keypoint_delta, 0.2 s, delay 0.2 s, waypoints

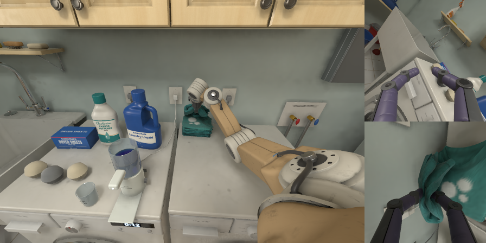R 80 350 732, 8 66 75, -7 75 -66, 2, tips 0 -9 147, 0 9 147. L -535 422 88, -59 8 80, 43 -81 39, 24, tips 0 21 146, 0 -20 146. Base. Head -45 31. Camera 499, 0 52 85, 100 0 0

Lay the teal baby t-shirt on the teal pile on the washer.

R499500498501505496501498502t500525486i500466480 L501499500503497502499504498t500500500i500500500 B500500500
